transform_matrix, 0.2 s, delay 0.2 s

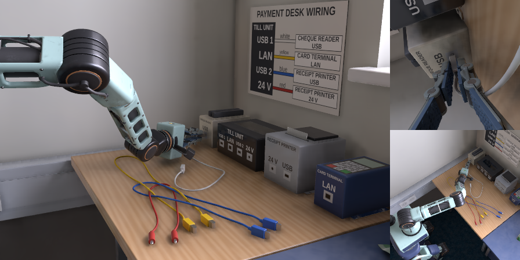R 772 278 39, 81 57 -14, -15 -3 -99, 9. Camera 244 -866 372, 40 88 -24, 91 -42 0
matrix: 0.569 -0.150 0.808 0.772 -0.820 -0.030 0.572 0.278 -0.061 -0.988 -0.140 0.039; gripper: 0.009

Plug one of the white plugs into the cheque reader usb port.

matrix: 0.559 -0.180 0.809 0.787 -0.826 -0.039 0.562 0.277 -0.069 -0.983 -0.170 0.030; gripper: 0.000
